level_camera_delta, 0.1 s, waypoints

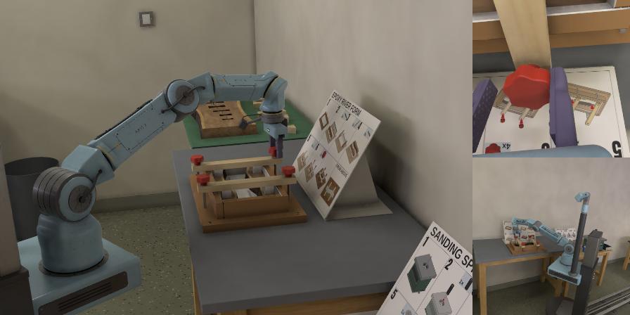R 87 578 1859, 0 100 0, -29 0 96, 52. Base. Camera 693, -1 31 95, 100 5 0

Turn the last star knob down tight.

R501500500500501500459 B500500500
